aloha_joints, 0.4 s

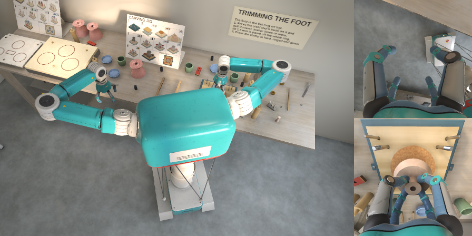R joints 58 77 -60 133 84 -84 51, 341 -295 113, 1 0 -100, 96 29 1, 26, tips 0 -19 123, 19 0 123, 0 20 122, -20 0 123. L joints 72 95 -68 126 -80 82 -7, 356 377 187, 0 1 -100, 58 -82 -1, 90, tips 0 52 123, 51 0 123, 0 -52 123, -52 0 123. Torso joints 398. Base. Camera -504 135 1256, 51 -10 -86, -19 -98 0
[1.264, 1.657, -1.180, 2.206, -1.403, 1.435, -0.118, 0.72, 0.000, 0.052, 0.123, 0.051, 0.000, 0.123, 0.000, -0.052, 0.123, -0.052, 0.000, 0.123, 1.015, 1.350, -1.043, 2.314, 1.467, -1.474, 0.886, 0.20, 0.000, -0.019, 0.123, 0.019, 0.000, 0.123, 0.000, 0.020, 0.122, -0.020, 0.000, 0.123, 0.398, 0.000, 0.000, 0.000]

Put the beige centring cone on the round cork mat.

[1.264, 1.657, -1.180, 2.206, -1.403, 1.435, -0.117, 0.72, 0.000, 0.052, 0.123, 0.051, 0.000, 0.123, 0.000, -0.051, 0.123, -0.052, 0.000, 0.123, 0.998, 1.342, -1.053, 2.311, 1.442, -1.464, 0.885, 0.08, 0.000, -0.008, 0.118, 0.003, -0.001, 0.115, 0.000, 0.006, 0.116, -0.005, -0.001, 0.116, 0.398, 0.000, 0.000, 0.000]
